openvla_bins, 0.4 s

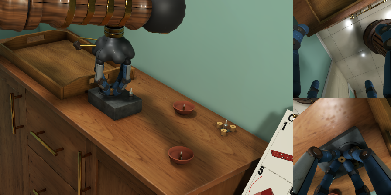R -112 -30 1557, -7 89 45, 61 -32 72, 17, tips 0 -20 178, 18 0 179, 0 17 178, -18 -1 179. L -602 -425 1602, -1 88 47, 85 26 -46, 195, tips 0 110 179, 110 0 179, 0 -110 179, -110 0 179. Camera 758, 7 -89 -45

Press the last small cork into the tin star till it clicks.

128 122 125 128 128 128 28 128 127 128 130 128 128 128 129 128 127 128 128 128 128 128 128 128 128 255 128 128 128 128 128 128 128 128 128 128 128 128
